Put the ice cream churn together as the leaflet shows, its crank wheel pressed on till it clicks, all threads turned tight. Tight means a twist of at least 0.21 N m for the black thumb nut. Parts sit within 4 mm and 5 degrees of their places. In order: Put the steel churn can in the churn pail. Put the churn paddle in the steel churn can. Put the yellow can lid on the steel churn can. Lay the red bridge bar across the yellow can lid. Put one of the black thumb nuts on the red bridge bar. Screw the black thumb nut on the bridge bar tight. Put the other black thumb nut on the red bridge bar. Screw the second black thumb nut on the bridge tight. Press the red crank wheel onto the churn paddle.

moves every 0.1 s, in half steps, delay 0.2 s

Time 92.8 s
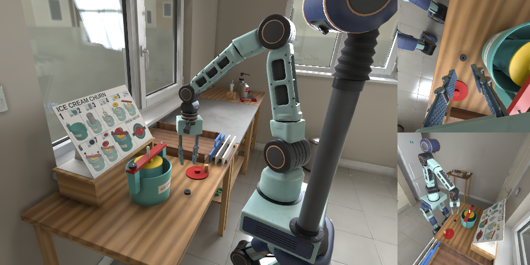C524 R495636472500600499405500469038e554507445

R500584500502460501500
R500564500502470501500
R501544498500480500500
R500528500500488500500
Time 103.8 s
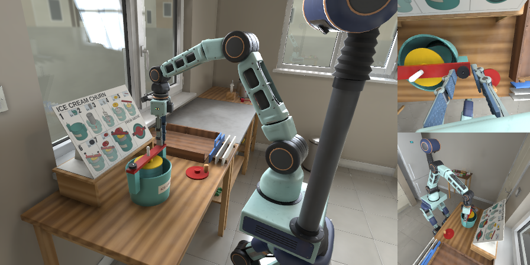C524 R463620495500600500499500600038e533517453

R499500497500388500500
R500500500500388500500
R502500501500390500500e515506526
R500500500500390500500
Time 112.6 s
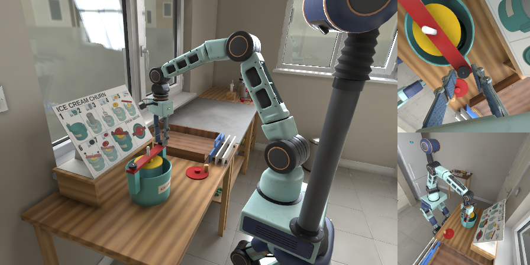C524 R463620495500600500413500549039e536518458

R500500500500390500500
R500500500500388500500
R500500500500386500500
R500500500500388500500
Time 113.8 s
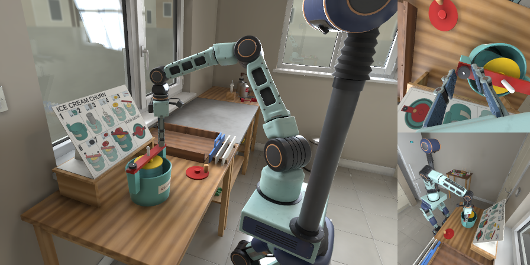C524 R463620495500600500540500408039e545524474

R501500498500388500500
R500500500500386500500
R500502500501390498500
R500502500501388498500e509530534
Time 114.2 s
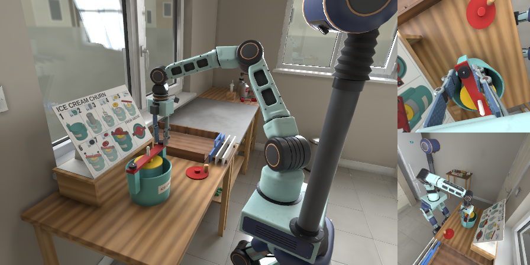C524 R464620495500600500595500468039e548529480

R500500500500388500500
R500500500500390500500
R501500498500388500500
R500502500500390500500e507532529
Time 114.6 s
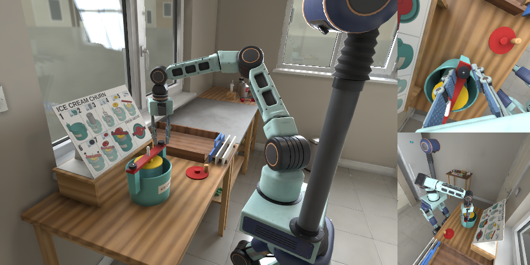C524 R463620495500600500587500549039e550535487

R500502500500398500500
R498500499500410500500
R500500500500446500500
R502500501500482500500
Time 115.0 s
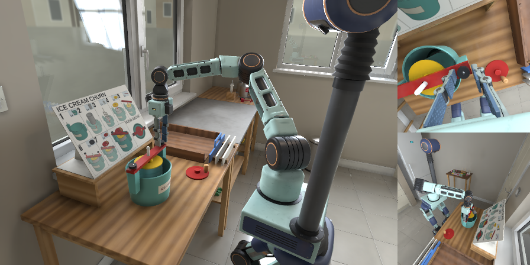C524 R463620495500600500527500596039e551541492

hold
R500500500500500500480
hold
hold
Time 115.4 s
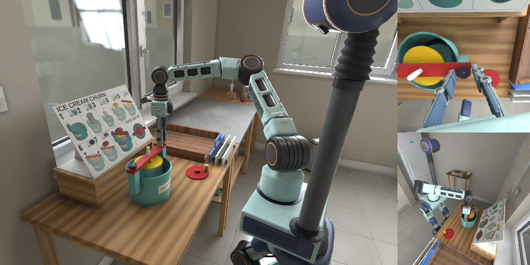C524 R463620495500600500512500599039e551541493

hold
hold
R500500500
R500500500500508500500
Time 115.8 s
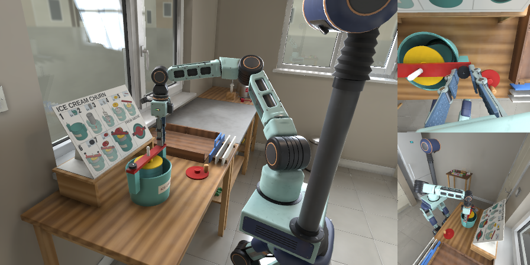C524 R463620495499600500512500599027e551541493

R500500500500538500490
R500500500500572500500e495484487
R500500500500594500500
R500500500500606500500
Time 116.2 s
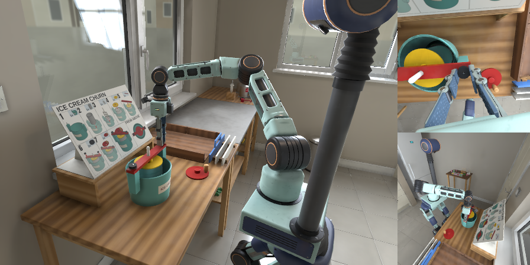C524 R463620495500600500530500595027e551539491

R500500500500612500500
R500500500500614500500e492474473
R499500502500612500500
R501500503500612500500
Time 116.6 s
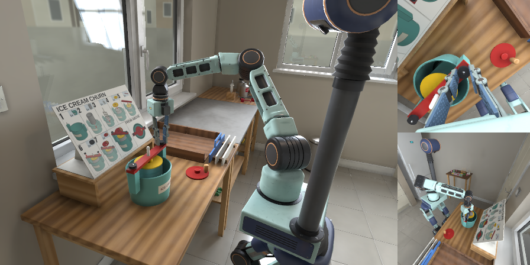C524 R463620495500600500589500545026e549533485

R501500503500610500500
R502500501500612500500
R502500501500612500500e489478474
R502500501500612500500
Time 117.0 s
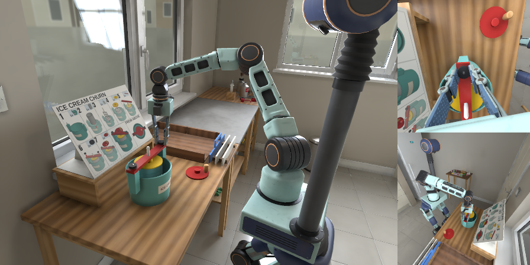C524 R463620495500600500594500465026e547527478

R502500501500612500500
R502500501500610500500
R502500501500610500500
R502500501500612500500e489490476
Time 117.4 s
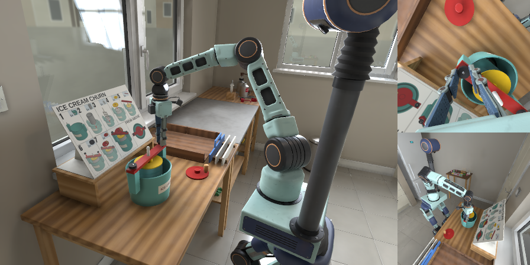C524 R463620495500600500536500407026e544523472

R502500501500614500500
R502500501500612500500
R502500501499612502500
R502500501499610502500
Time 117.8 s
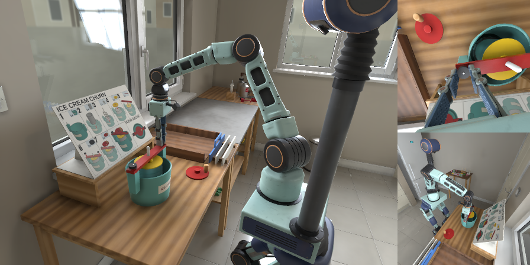C524 R463620495500600500455500411026e541521466

R502500501499612502500
R502500501499614502500e491492481
R502500501499612502500
R502500501499610502500
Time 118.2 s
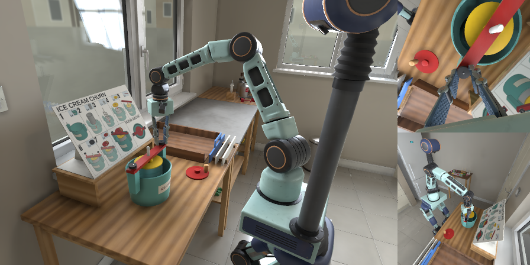C524 R463621495500600500404500473026e538519461

R500500500499612502500
R500500500500612500500
R500500500500612500500e493496482
R500500500500612500500
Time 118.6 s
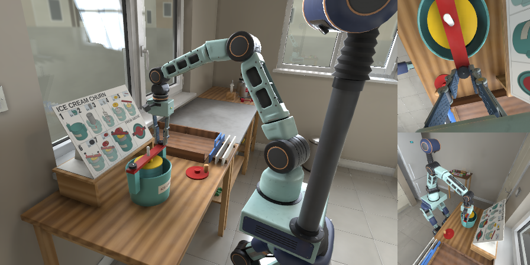C524 R463621495500600499415500553026e535518456

R500500500500612500500
R500500500500608500500
R500500500500602500500
R500500500500588500500
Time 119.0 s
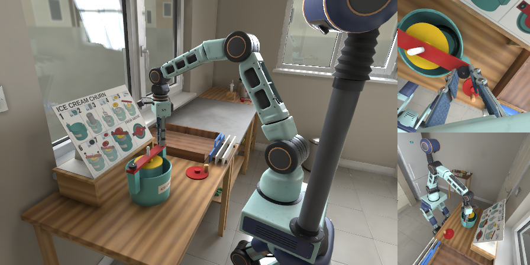C524 R463621495500600500482500598026e533518452

R500500500500552500500
R500500500500520500500
hold
hold
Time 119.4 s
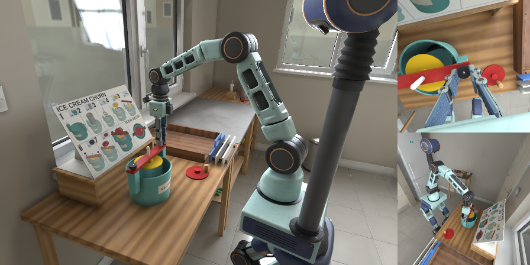C524 R463621495500600500533500594026e531517450

R500498500500500500512
hold
hold
hold
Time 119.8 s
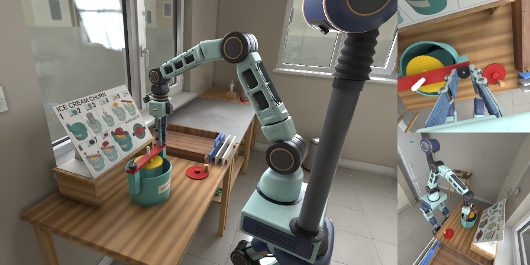C524 R463621495500600500534500594036e531517450

R500502500500496500500
R500502500500476500500
R500500500500450500500e511500515
R500500500500420500500
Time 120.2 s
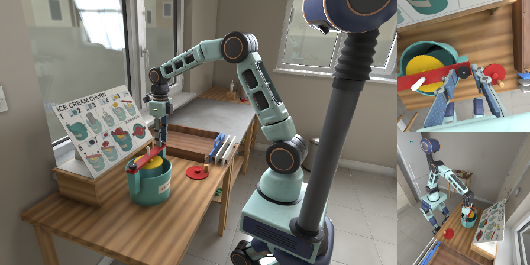C524 R463621495500600500527500596039e531517450

R502500501500400500500
R500500500500392500500
R500500500500388500500
R500500500500388500500
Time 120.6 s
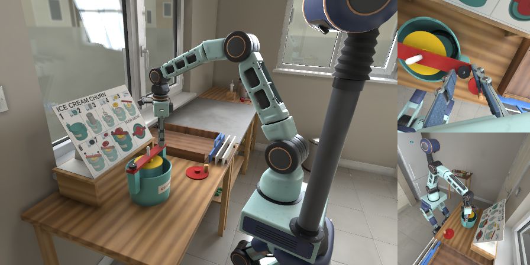C524 R464621495500600500459500591039e534518454

R500500500500388500500
R500500500500388500500e515506526
R500500500500388500500
R501500503500388500500
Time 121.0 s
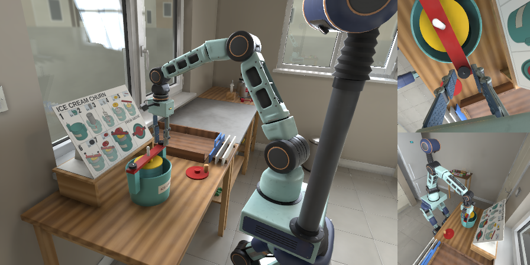C524 R463621495500600500405500531039e537518458

R500500500501386498500
R500500500501388498500
R500500500500388500500e514508528
R500500500500390500500
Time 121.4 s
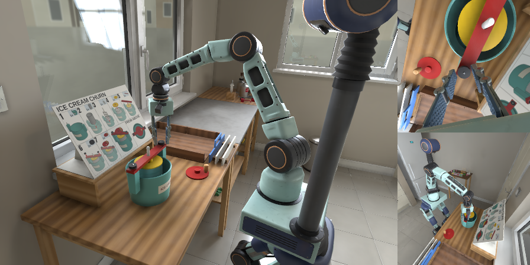C524 R463620495500600500413500450039e539520463

R500500500500390500500
R500500500500388500500
R500502500500388500500e515516530
R500502500500388500500
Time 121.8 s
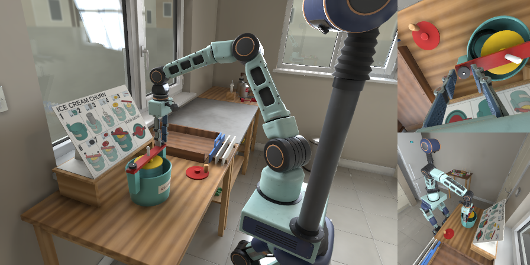C524 R464620495500600500478500402039e542521468

R500500500500388500500
R500498500500388500500
R500500500501388498500e512520533
R500502500501388498500
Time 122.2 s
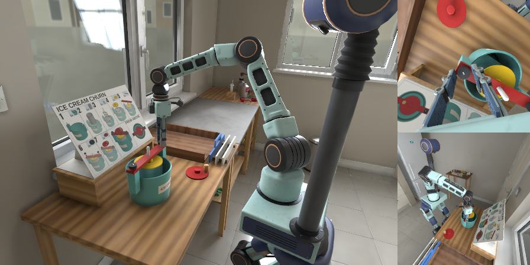C524 R463620495500600500557500418039e545525474

R500502500500388500500
R500500500500390500500
R500500500500388500500e512528533
R500500500500386500500
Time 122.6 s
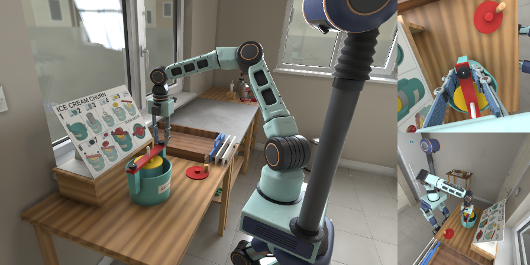C524 R463620495500600500599500487039e548529481

R500502500500388500500
R498500499500390500500
R498500499500394500500e505532528
R500500500500412500500
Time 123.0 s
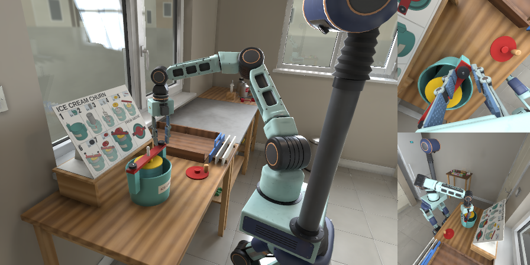C524 R463620495500600500575500566039e550536488

R502502501500434500500
R501500498500464500500
R500500500
hold
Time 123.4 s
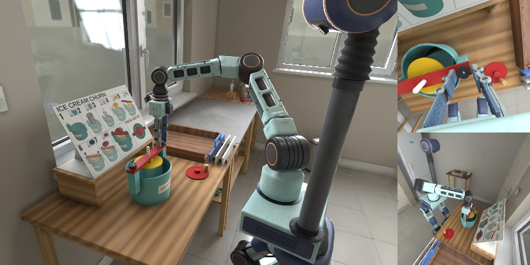C524 R463620495500600500534500594039e551540491

R500500500500500500481
hold
R500500500
hold
hold
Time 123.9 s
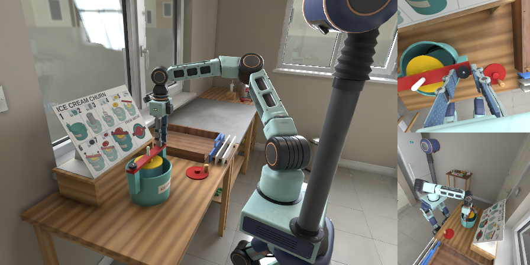C524 R463620495500600500534500594028e551540491

hold
R500500500500506500500
R500500500500532500490
R500500500500562500500
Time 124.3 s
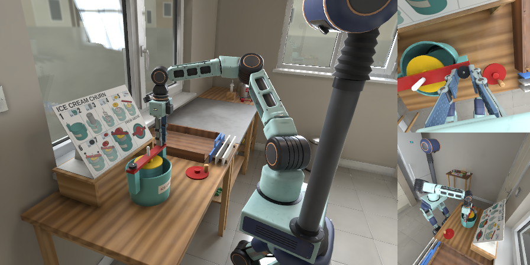C524 R463620495500600500534500594027e551540491

R500500500500588500500e494480482
R499500502500604500500
R499500502500608500500
R499500502500610500500
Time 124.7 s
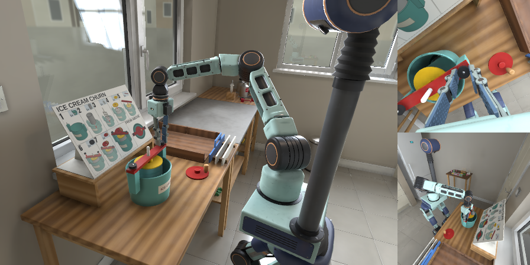C524 R463620495500600500576500565026e550535487

R499500502500614500500
R501500503500612500500e492478473
R501500503500612500500
R501500503500612500500
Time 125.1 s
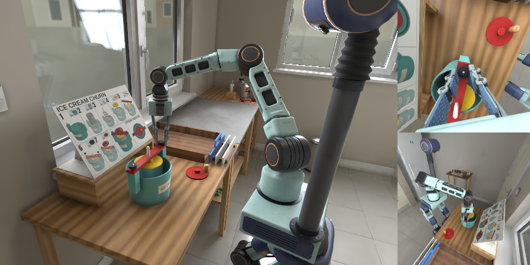C524 R463620495500600500599500488026e547529481

R502500501500610500500
R502500501500612500500
R502500501500612500500e489484476
R502500501500612500500
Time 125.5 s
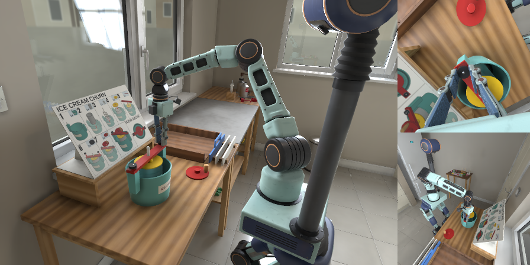C524 R463620495500600500558500419026e545524474

R502500501500612500500
R502500501500612500500
R502500501500610500500
R502500501499610502500
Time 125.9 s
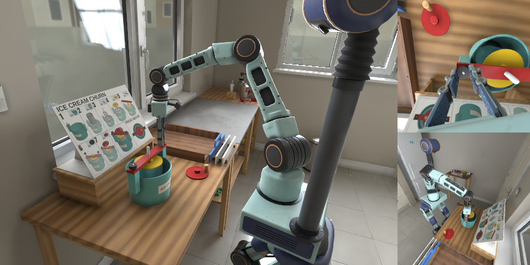C524 R463620495500600500478500402026e542521468

R502500501499612502500e492492479
R502500501499612502500
R502500501499614502500
R502500501499610502500
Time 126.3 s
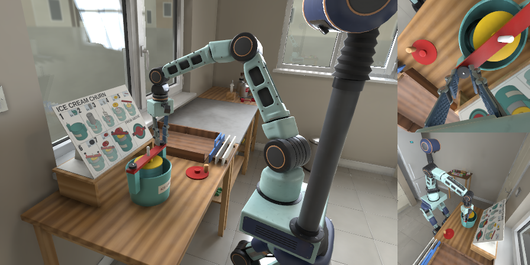C524 R463621495500600500413500450026e539520463

R500500500499612502500
R500500500499612502500
R500500500499612502500e492494483
R500502500500612500500
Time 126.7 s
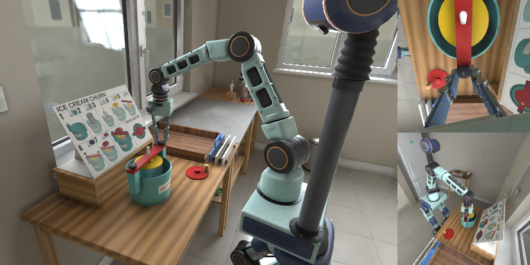C524 R463621495500600500405500531026e536518458

R500502500500610500500
R500502500500608500500
R500502500500596500500
R500502500500578500500
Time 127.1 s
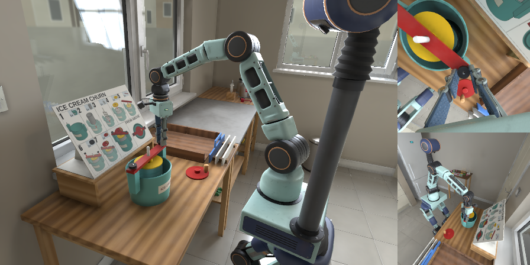C524 R464621495500600499459501591026e533518454

R500502500500548500500
hold
hold
hold
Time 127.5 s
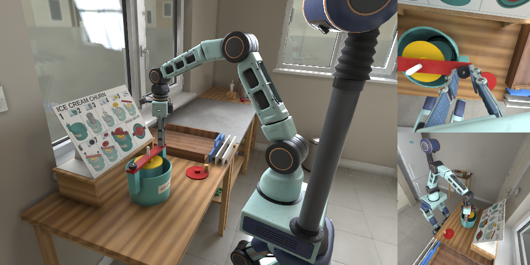C524 R464621495500600499503501600026e532517452

R500502500500522500500e504500502
R500502500500540500500
R500502500500532500500
hold
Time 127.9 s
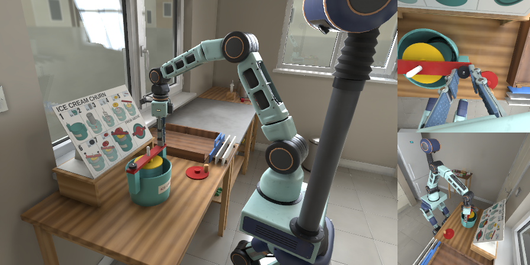C524 R464621495500600500513500599026e532518452

hold
R500502500500504500512
hold
hold
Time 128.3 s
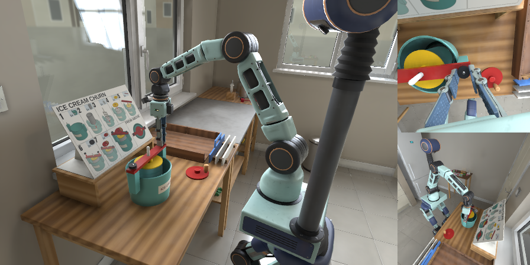C524 R464621495500600500521500598026e532517451

hold
hold
hold
R502476501500500500503
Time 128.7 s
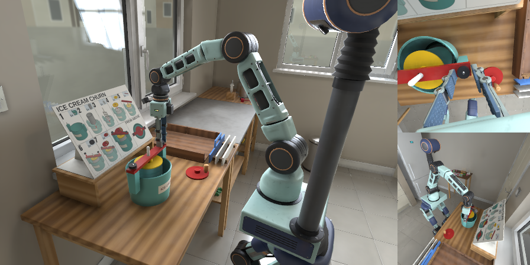C524 R464621495500600500522500597039e532518451

R506452502501500503500
R517434505501500507500
R530434511502502510500
R539452515503502512500
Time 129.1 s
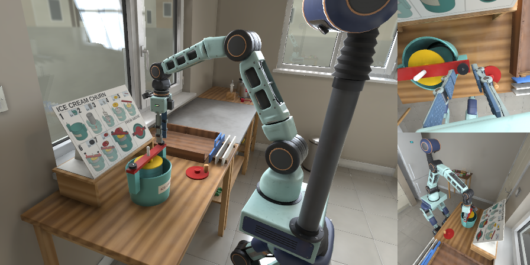C524 R465613496498600500522500597042e536515449

R541480517505502515500
R546520520504502517500
R550550521505502519500
R553570523505502519500
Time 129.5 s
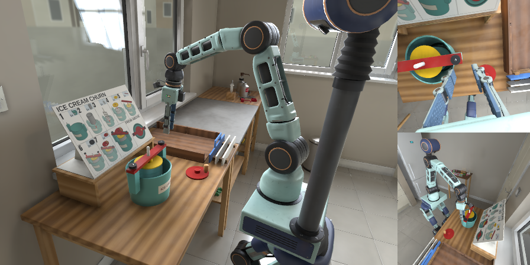C524 R474608499487599503524500597042e547509444

R558576522505502519500
R560580523505502519500
R557578524507502520500
R556576522507502520500
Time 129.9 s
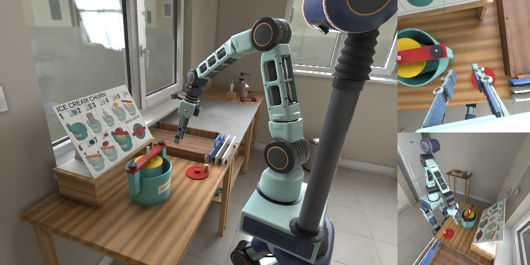C524 R486624504472596507525500597042e554507445

R552570520506502518500
R549564518505502515500e540516560
R544560519505500515500e551522569
R541554517503500512500e563526572
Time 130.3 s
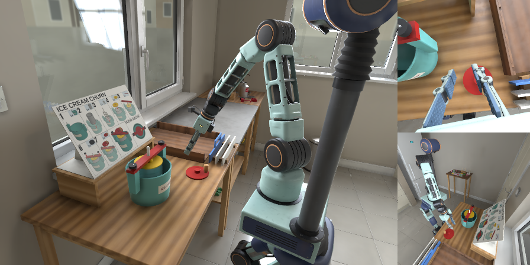C524 R497640508459591511527500596042e560509455

R536548513503500512500e575534573
R534544512503502512500e593542572
R532540511502502510500e604552568
R524530510501500507500
